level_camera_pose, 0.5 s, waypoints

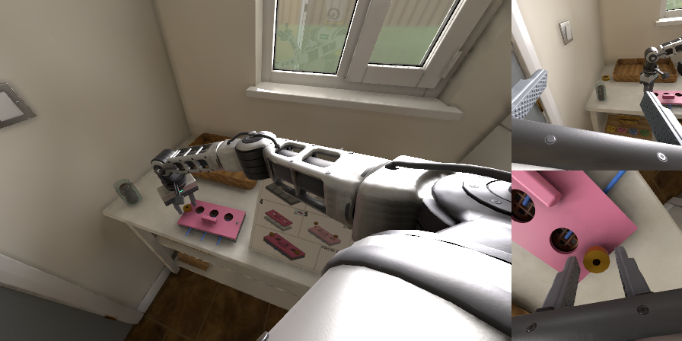R -252 516 375, 0 100 0, -77 0 -64, 42. L -518 151 -91, 6 7 100, 93 35 -8, 110. Base. Head -36 42. Camera 574, 0 67 74, 100 0 0
R437629344500600500423500436042 L370538227506507600593535492110 B500500500 E500500

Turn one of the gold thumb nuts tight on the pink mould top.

R437629344500600500426500432021
